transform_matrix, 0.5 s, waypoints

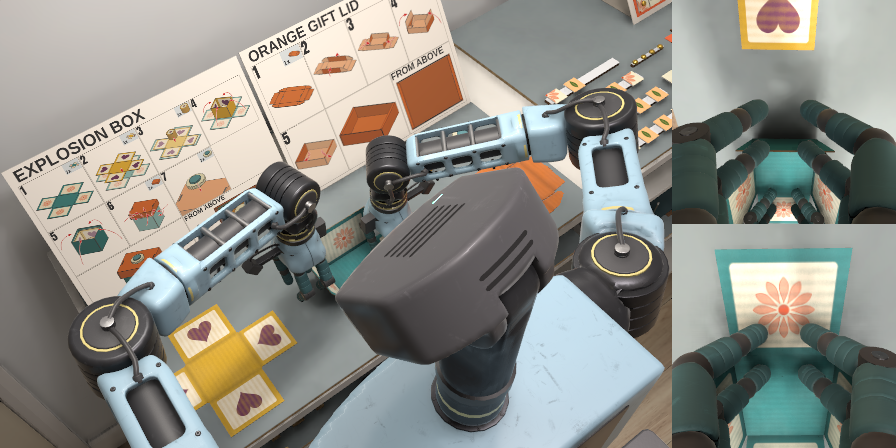R 451 -208 865, 0 0 -100, -100 -1 0, 23, tips 19 -20 131, 19 20 131, -19 19 130, -19 -19 131. L 447 -32 932, 0 2 -100, 100 1 0, 23, tips 18 20 132, 19 -19 131, -19 -20 131, -19 19 131. Base. Camera -110 202 1870, 53 -29 -80, -57 -82 -8
right matrix: 0.011 -1.000 0.001 0.451 -1.000 -0.011 -0.003 -0.208 0.003 -0.001 -1.000 0.865; gripper: 0.023; thumb: 0.019 -0.020 0.131; index: 0.019 0.020 0.131; middle: -0.019 0.019 0.130; ring: -0.019 -0.019 0.131
left matrix: -0.014 1.000 -0.004 0.447 1.000 0.014 0.022 -0.032 0.022 -0.004 -1.000 0.932; gripper: 0.023; thumb: 0.018 0.020 0.132; index: 0.019 -0.019 0.131; middle: -0.019 -0.020 0.131; ring: -0.019 0.019 0.131
base: 0.000 0.000 0.000

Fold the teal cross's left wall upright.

right matrix: 0.015 -1.000 -0.007 0.451 -1.000 -0.015 -0.003 -0.209 0.003 0.007 -1.000 0.859; gripper: 0.025; thumb: 0.019 -0.021 0.132; middle: -0.019 0.019 0.132; ring: -0.019 -0.022 0.132
left matrix: -0.015 1.000 -0.005 0.449 1.000 0.015 -0.006 -0.093 -0.006 -0.005 -1.000 0.932; thumb: 0.018 0.019 0.132; middle: -0.019 -0.019 0.132; ring: -0.019 0.020 0.131
